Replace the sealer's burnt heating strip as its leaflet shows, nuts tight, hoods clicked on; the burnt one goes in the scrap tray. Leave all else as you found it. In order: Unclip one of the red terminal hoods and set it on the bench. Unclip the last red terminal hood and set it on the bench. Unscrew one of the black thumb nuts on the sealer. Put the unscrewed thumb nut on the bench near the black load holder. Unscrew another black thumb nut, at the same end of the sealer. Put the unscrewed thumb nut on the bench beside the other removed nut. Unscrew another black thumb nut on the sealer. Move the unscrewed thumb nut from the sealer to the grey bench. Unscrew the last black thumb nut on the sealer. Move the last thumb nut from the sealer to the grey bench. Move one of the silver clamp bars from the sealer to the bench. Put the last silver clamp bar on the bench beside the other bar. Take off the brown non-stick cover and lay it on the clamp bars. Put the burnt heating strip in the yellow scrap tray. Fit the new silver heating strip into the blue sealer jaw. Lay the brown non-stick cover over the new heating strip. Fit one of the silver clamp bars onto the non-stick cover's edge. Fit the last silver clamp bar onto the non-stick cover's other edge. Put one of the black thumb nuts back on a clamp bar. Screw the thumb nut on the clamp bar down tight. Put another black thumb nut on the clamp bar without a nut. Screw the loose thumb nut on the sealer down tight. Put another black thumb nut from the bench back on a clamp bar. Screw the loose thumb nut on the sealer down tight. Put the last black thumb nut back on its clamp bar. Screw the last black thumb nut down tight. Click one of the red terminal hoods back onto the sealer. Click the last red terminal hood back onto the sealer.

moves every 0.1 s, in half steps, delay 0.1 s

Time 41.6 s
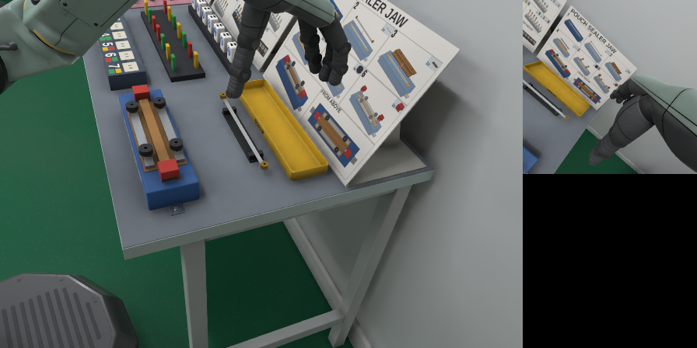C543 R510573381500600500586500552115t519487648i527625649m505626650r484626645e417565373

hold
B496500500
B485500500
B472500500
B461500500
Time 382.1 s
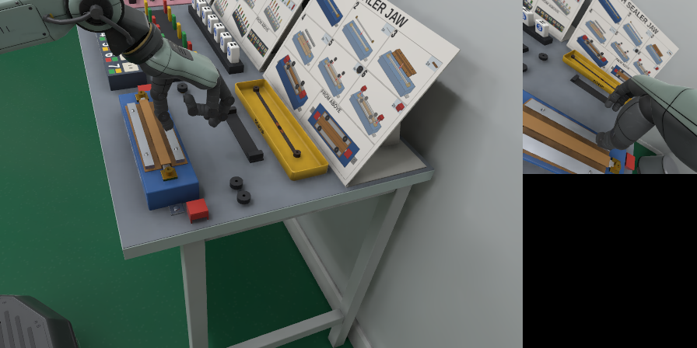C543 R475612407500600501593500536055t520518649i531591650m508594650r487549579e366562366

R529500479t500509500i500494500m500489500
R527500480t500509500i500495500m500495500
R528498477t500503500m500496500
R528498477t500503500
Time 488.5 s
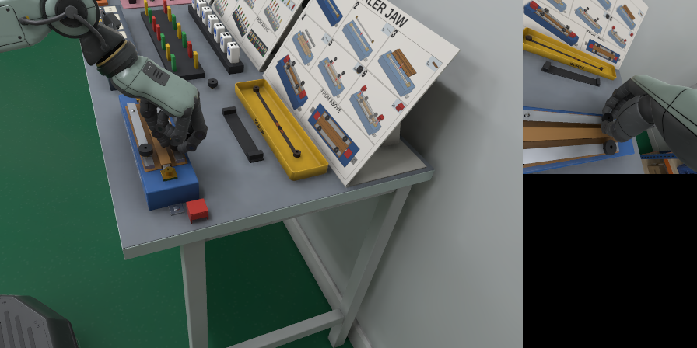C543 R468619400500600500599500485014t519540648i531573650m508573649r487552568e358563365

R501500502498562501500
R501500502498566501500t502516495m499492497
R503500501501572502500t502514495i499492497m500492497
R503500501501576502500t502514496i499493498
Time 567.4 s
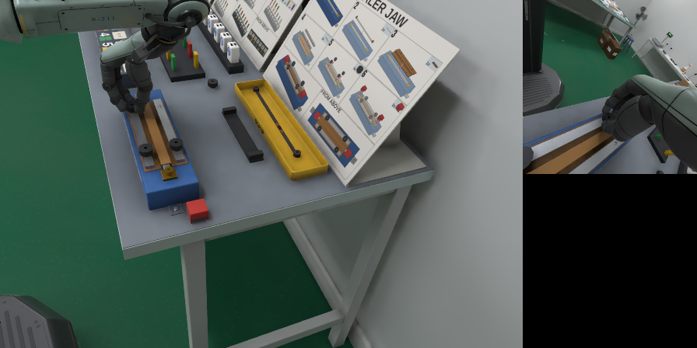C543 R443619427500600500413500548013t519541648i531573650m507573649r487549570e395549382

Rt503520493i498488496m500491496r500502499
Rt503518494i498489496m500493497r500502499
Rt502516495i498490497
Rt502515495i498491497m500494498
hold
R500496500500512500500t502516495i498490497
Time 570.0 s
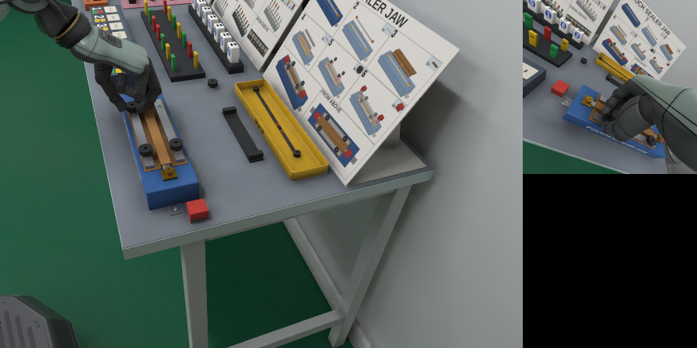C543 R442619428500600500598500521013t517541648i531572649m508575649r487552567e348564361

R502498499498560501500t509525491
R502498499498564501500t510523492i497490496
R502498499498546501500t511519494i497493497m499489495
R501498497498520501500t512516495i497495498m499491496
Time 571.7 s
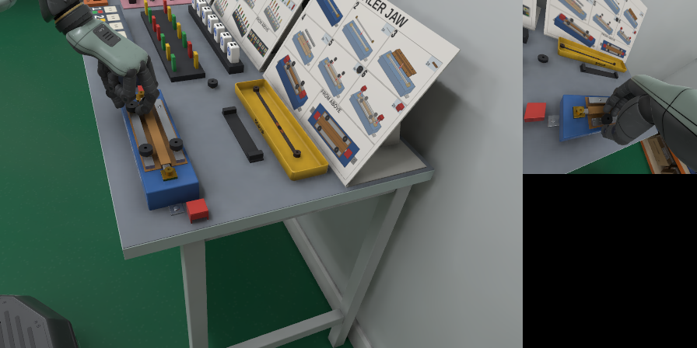C543 R442619428500600500596500473028t517533648i530579649m509581650r487550571e354563368

Ri500500501r500499506
Ri500498500r500499506
Rr500499504
hold
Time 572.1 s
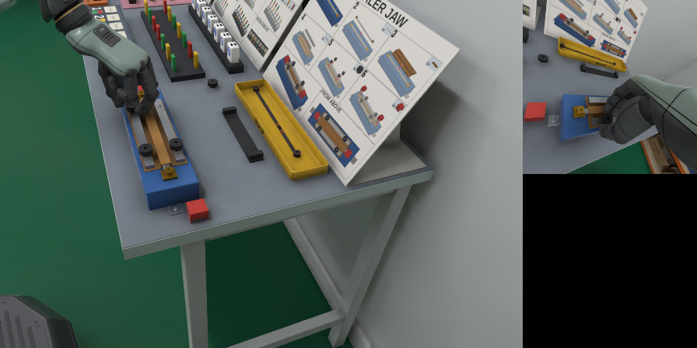C543 R442619428500600500596500473028t519532649i530580650m509580650r487549578e354564368

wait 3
R500502500
hold
R500502500
hold
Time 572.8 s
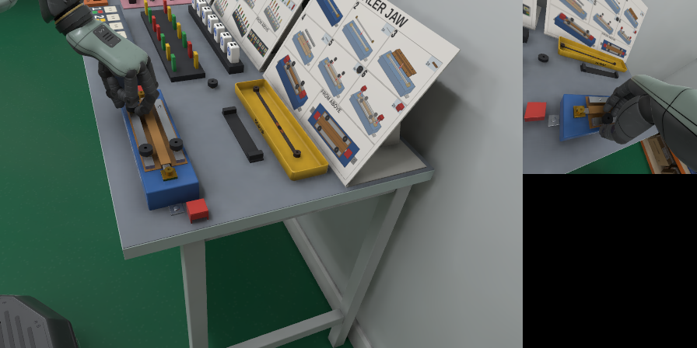C543 R442619428500600500596500473028t519532649i530580650m509580650r487549579e354564368

hold
R501480502
R504460507500498500500t501499500i500501500m500502500
R522464531500488500500t501498500i500502500
R542478556500478500500
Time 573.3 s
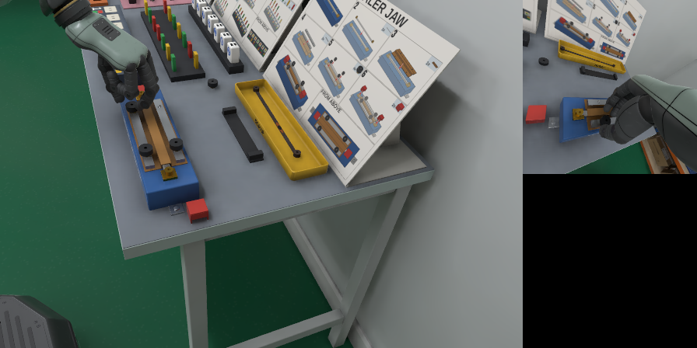C543 R443615429500600500596500474028t519532649i530580650m509580650r487549579e355563369

R553488573500472500500
R556496578500470500500
R556500578500470500500
R553498578502470499500
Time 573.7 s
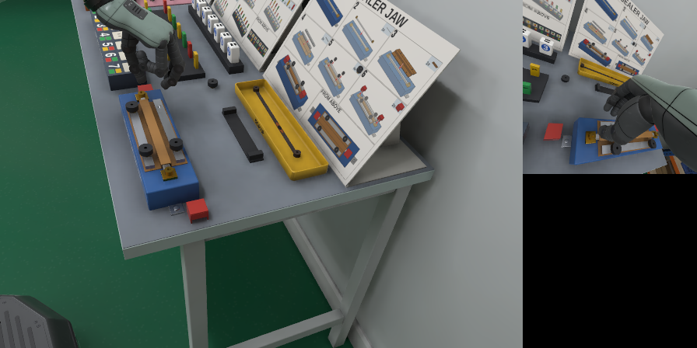C543 R454612443500600499600500493032t520530649i530581650m509581650r487549579e364561379

R555498577502470499500
R556500578502470499500
R556500578502470499500
R554504575502470499500
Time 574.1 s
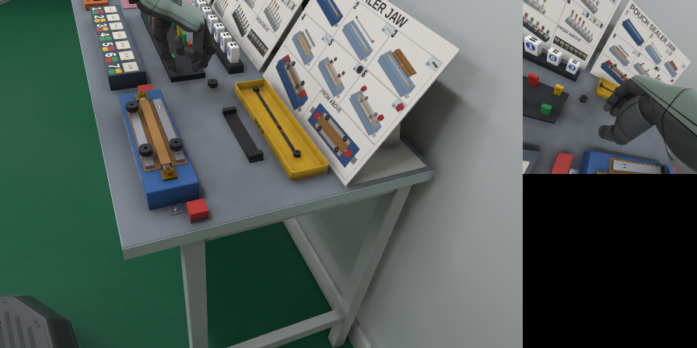C543 R466612461499600499599501516032t520530649i530581650m509582650r487549579e377554391

R543518563503476498500
R533534547503482498500
R524546532502486499500
R511550517
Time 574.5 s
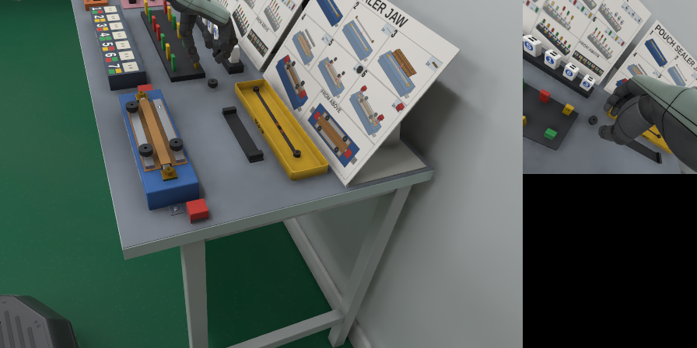C543 R476616475500600499594501535032t520530649i531581650m509582650r487549579e389545401

R502544503
hold
R500504500
hold
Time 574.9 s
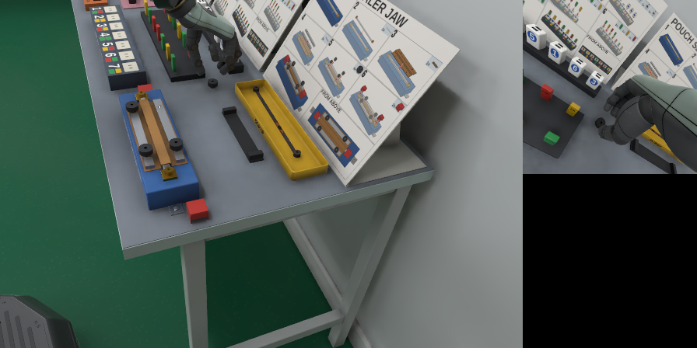C543 R478624477500600499593500537032t520530649i531581650m509582650r487549579e392542405

hold
R500522500
R500542500
R499540498
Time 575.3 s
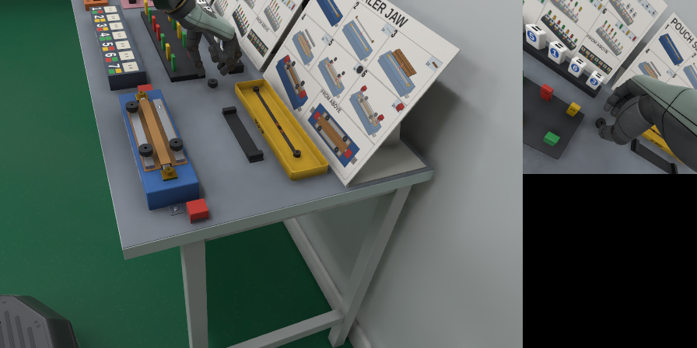C543 R478626477500600500593500537032t520530649i531581650m509582650r487549579e393541405

R500528500
R497516499
hold
R500500500
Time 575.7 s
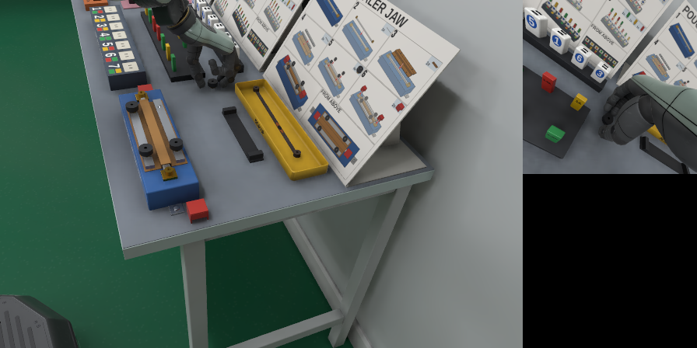C543 R478633477500600500593500537032t520530649i531581650m509582650r487549579e396537408

Rt500503500i500499500m500498500
Rt500507500i500495500m500495500
Ri500492500m500495500
Rt500506500i500496500m500495500
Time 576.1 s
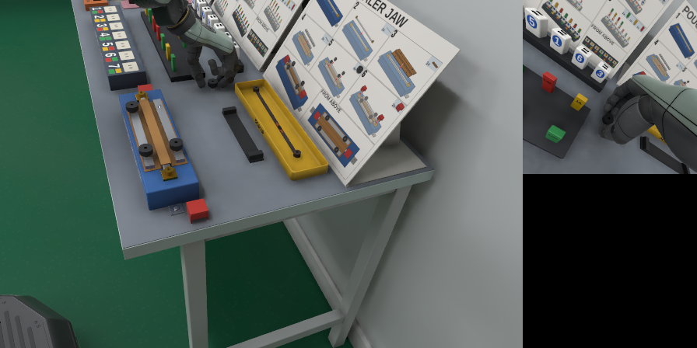C543 R478633477500600500593500537028t520533649i531580650m509580650r487549579e396537408

Rt500505500i500495500m500495500
Rt500507498i500497499m499496499
Rt501518494i499492498m499492496r500500497
Rt502523491i498491496m499489494
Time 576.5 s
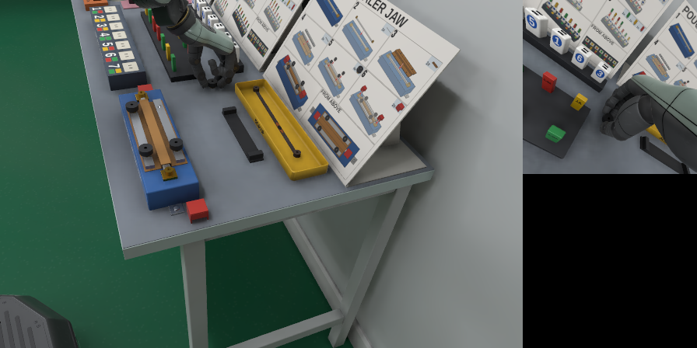C543 R478633477500600500593500537017t520538649i531574650m509575651r487549579e396537408

Rt501519493i499492497m500490495r500500496
Rt501519494i499490497m500488496r500500497
Rt501522492i498488496m500487495r500500497
Rt502523492m499487495r500500497
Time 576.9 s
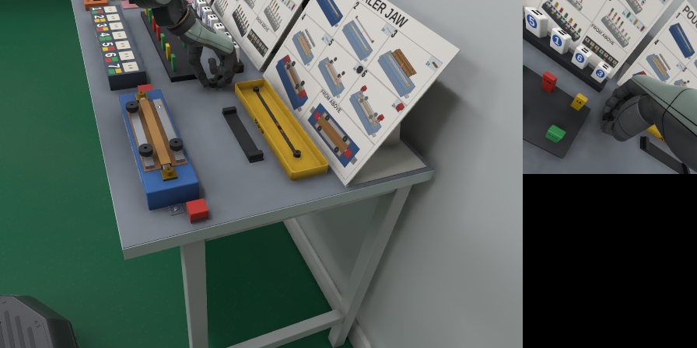C543 R478633477500600500593500537014t520541648i531573649m508575649r487549575e396537408

Rt502523492i498490497r500501497
R500496500t502521493i498491497m499488495r500501497
R500476500t502520493m500489495r500501497
R502452499t502519494m500489496r500501497
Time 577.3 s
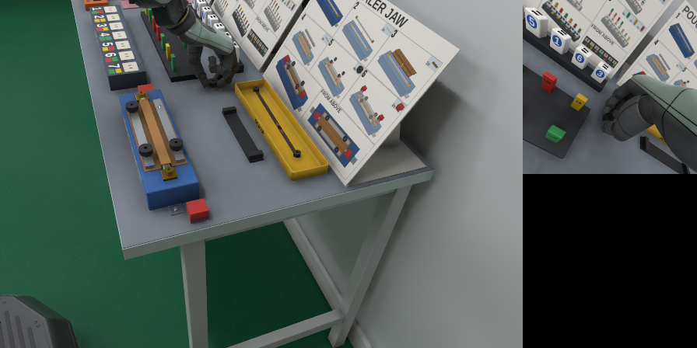C543 R478633477500600500593500537013t520541648i531572649m508574650r487550571e396537408

R499436498500496500500r500501497
R497428495500494500500t502522492i499490497m499488495
R496434491501488502500t502525491i498488496m499486494r500501499
R490454480501470502500t502524491i498489496m499487494
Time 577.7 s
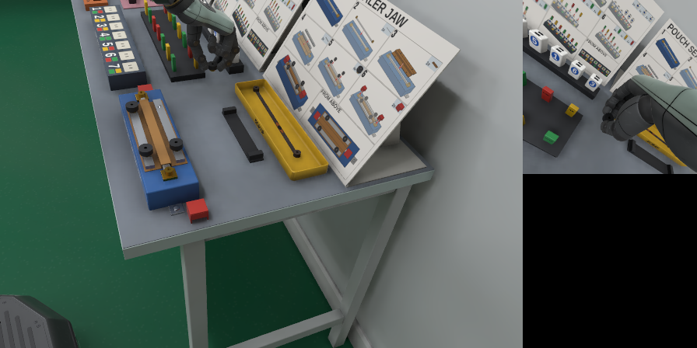C543 R477619477501600500592499539014t520541648i530572649m508574650r487551568e391544402

R486472471498456501500t502523492
R485486467498452501500t502522492i499490497m500488495
R485494467501450502500
R484500465501448502500
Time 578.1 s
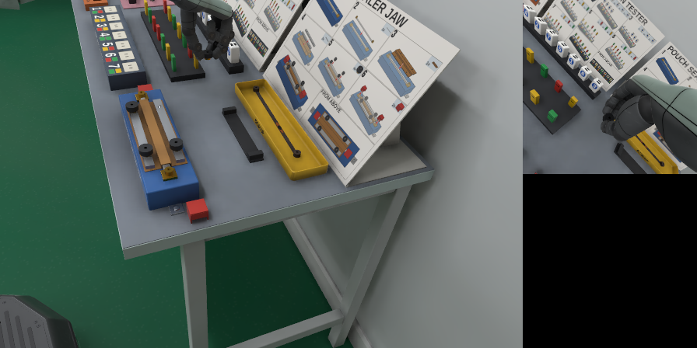C543 R475612471501600500577500564013t520541648i530572649m507574650r487551568e388549394

R485500467500448500500
R484502465498446501500t502520493i498491497m500489495
R482502462499444503500t502519493
R482502462501442502500t501519494i498492497m500490496
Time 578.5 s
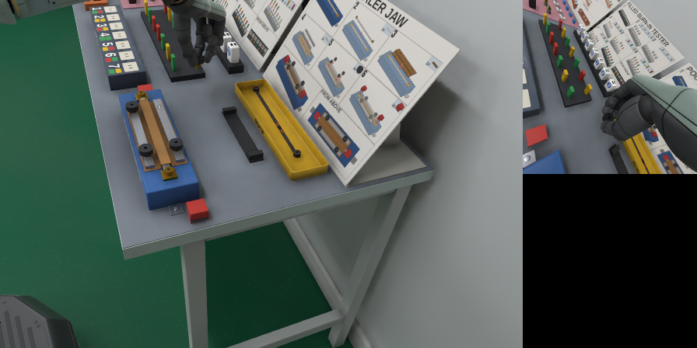C543 R471612464501600499545500589013t520541648i531572649m508574650r487551568e389551388

R482502462499442503500
R482500462499442503500
R482502462499440503500
R484502460499442503500
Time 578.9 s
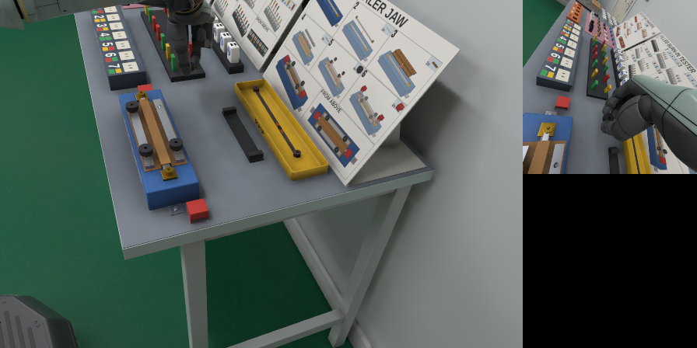C543 R466612455501600500502500600014t519540648i531572649m508574650r487551568e394549385

R482500462499442503500
R482500462499442503500t502518494
R482500462498442501500
R482500462498442501500
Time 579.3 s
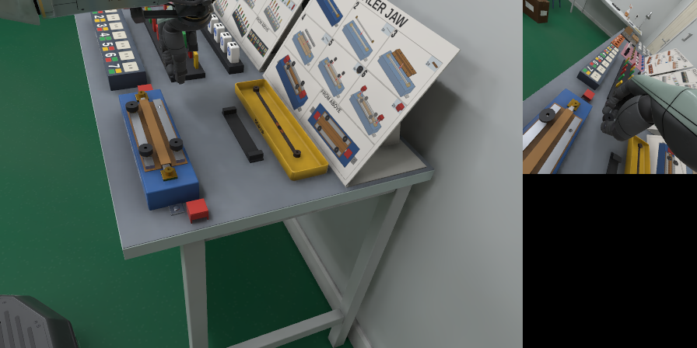C543 R462612447501600501458500591014t519540648i531572649m508574650r487551568e402544385

R482500462497442502500t502519494
R482502462497440502500
R482504462498440501500
R484512468498450501500
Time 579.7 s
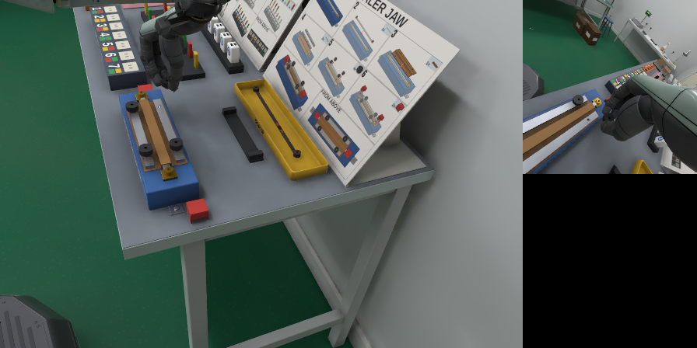C543 R458612438501600501422500563014t519540648i531572649m508574650r487551568e408539387

R487526477497468502500
R494528487497482502500
R497516495
hold
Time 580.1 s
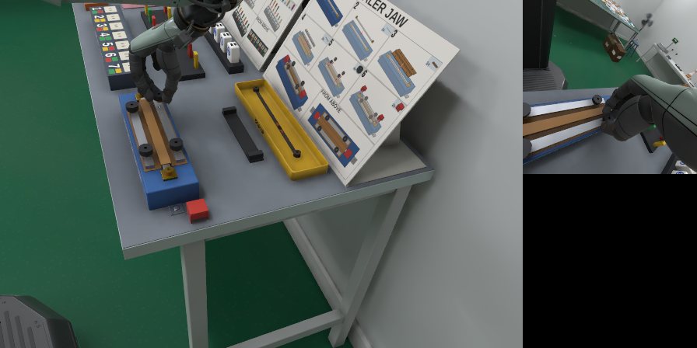C543 R456617433500600500408500540014t519540648i531572649m508574650r487551568e412535390

R500500500500500500500t502513496i499495499m500492497
Rm500493497
hold
R499502498t501512497
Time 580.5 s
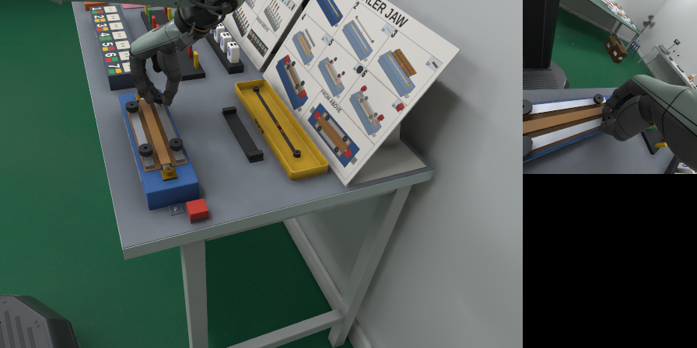C543 R456617433500600500408500539014t520540648i531573650m508574650r487551568e412534390

R499506498
R499510498
R500508500t500511496i499495498
R500506500500514500500
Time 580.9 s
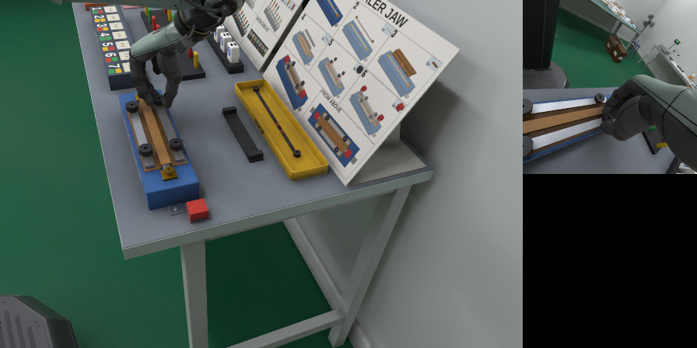C543 R456618432500600500408500539015t520540649i531572650m508575650r487551568e412534391

R500502500500540500500t501510497i499496499m500494498
R500502500500560500500t501514496i499495498m500493497
R500502500502572499500t502521493i498491497m499489495
R500502500502578499500t503526491i498488496m499487494
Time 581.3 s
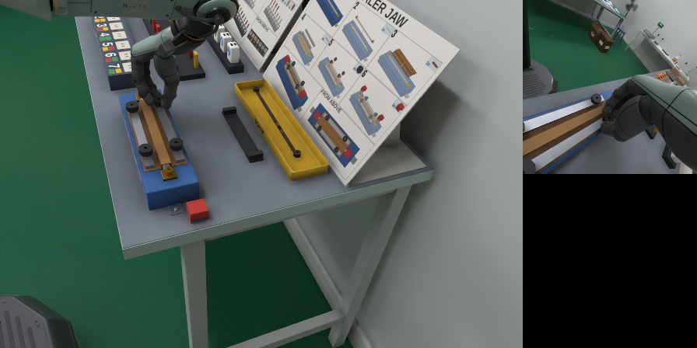C543 R455619432499600499422500562015t519539648i531572649m508574650r487551568e407541385

R500502500502582499500t503526490m499487494
R500502500499584498500t503527490i498488496m500487494
R500502500499582498500t503526491
R500502500502580499500t503525491m499487495
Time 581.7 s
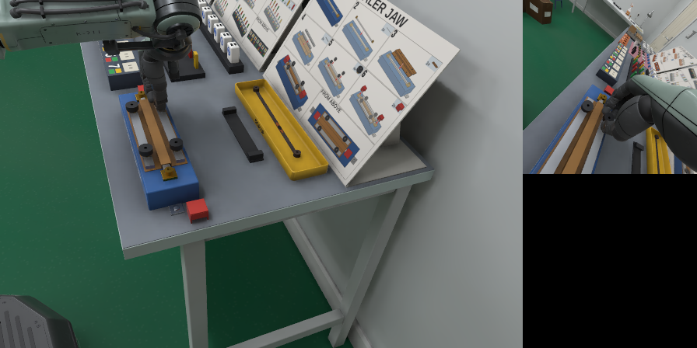C543 R455619432500600499472501596013t520541648i531572649m508574649r487551568e389554375

R500502500502578499500t503524491i498489496m499488495
R500502500501572497500t503522492i498490496
R500502500501568497500t502520493i498491497m500489496
R500502500499564498500m500490496
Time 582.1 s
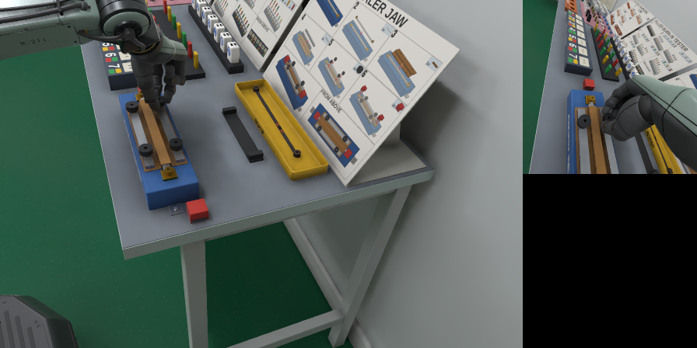C543 R455619432499600500530500595013t520540648i531572649m508574649r487551568e372560370

R500500500499560498500t502519494
R500500500501556497500
R500502500501554497500
R500502500500552500500t502518494i498492497m499490496
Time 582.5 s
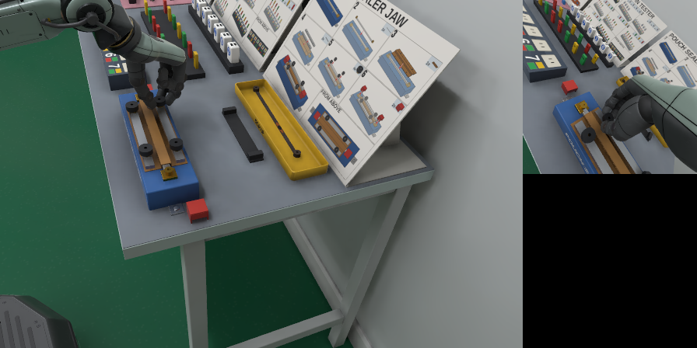C543 R455619433500600500570500572014t520540648i531572649m509574649r487551568e361563367

R500500500500550500500m499491496
R500502500499548498500
R500502500499550498500t502519494m500490496
R500500500500552500500t502521493i498490497
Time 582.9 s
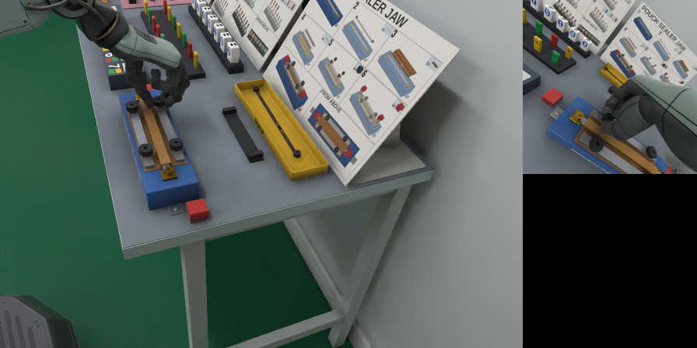C543 R455619433500600500592500539014t520540648i531572649m508574649r487551568e358563368

R501500502500556500500t502522492m499489495
R501502502498558501500
R500500500498562501500t502521493m499489496
R500500500500566500500
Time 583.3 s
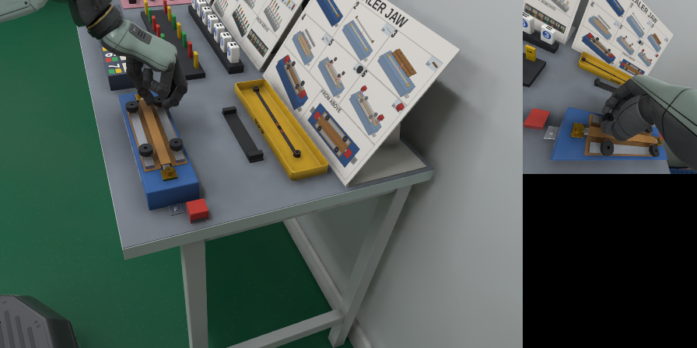C543 R455619433500600500600500497013t520540648i531572649m508574649r487551568e360562372

R501502502500570500500
R501502502498574501500
R503502501499576503500t502519494i498491497m500490496
R503502501499578503500t502518494m500491496
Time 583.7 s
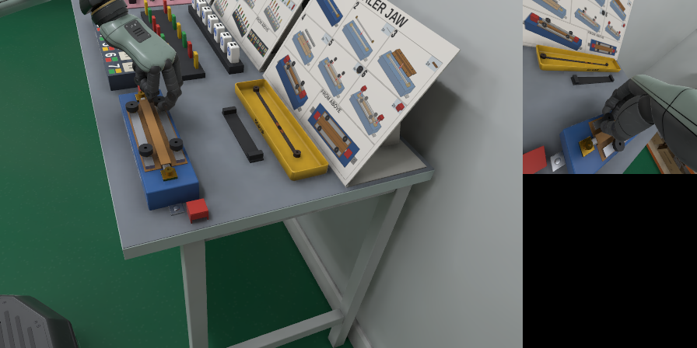C543 R455619433501600500584499446013t520540648i531572649m508574649r487551568e368559383

R501500502498580501500i498492497
R501500502498580501500t502518494
R503502501501578502500
R502500499501574502500
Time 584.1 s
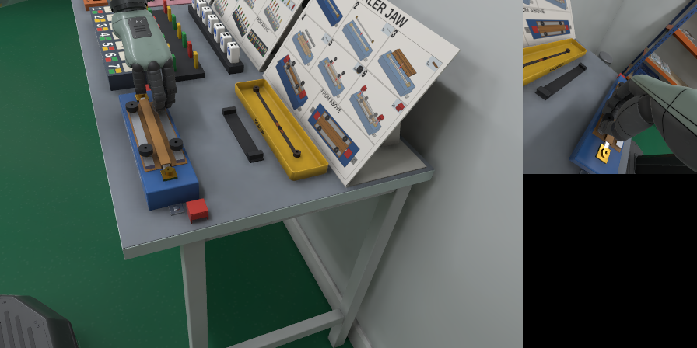C543 R455619433501600499537499407014t520540648i530572649m508574649r487551568e382550398

R500498500501548502500t503520493i498491497m500490496
R500496500t502521493
R500492500501502502500t502518494m500491496
R500492500t502514496i499493498m500493497
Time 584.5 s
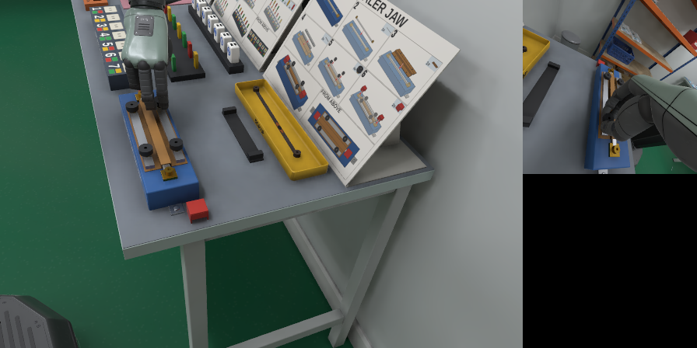C543 R456619433500600500502500400014t520540648i530572649m508574649r487551568e391542405

R500492500t502516495m500492497
Rt502518494i499491497m499491496
Rt502520494m499490496
Rt502519494
Rt502518494m500491496
R500496500t501516495i498492497
R501500502t501513496i498494498m500493497
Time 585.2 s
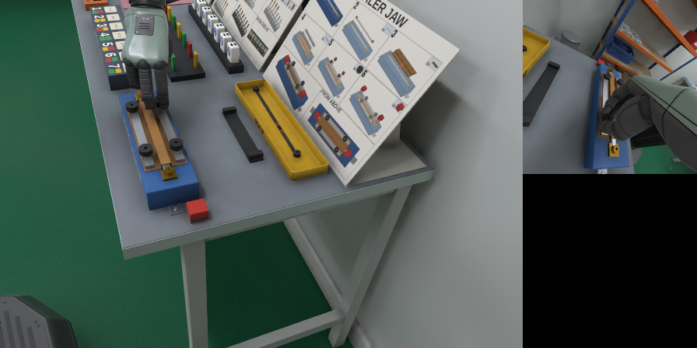C543 R456619433500600500502500400014t520540649i531572649m508574650r487551568e391542405

Rt500505499i499498499m500497499
Rt501500500i501500500m499500500
Rt500499500i501500500
Ri500501500m500501500
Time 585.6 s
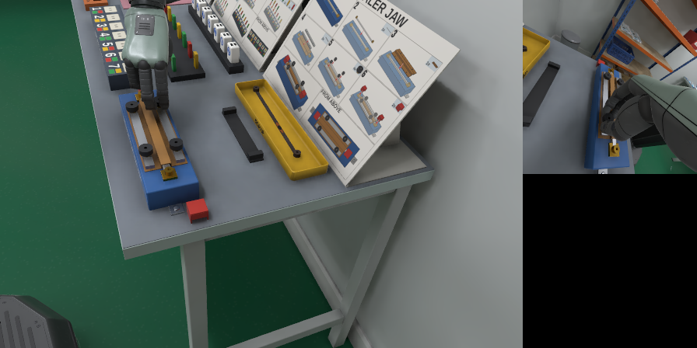C543 R456619433500600500501500400016t520539649i531573650m507575650r487551568e392542405

Rt500499500
Rt500497500i499503500m501502500
Rt500496500i500504500m500504499
Ri500504500m500504499
Ri500501500m500503499
